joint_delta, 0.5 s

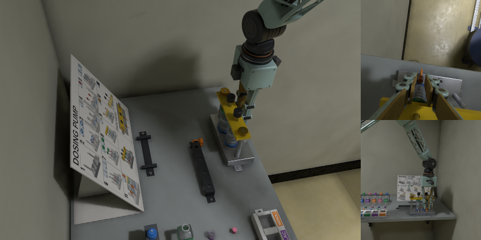R joints 73 44 101 0 35 -73, 261 -753 87, 0 0 -100, -1 100 0, 22. Torso joints 167. Base. Camera 658 -42 885, -18 -66 -73, -98 22 4

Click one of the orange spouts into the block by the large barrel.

R500508502500490500499 B500500500
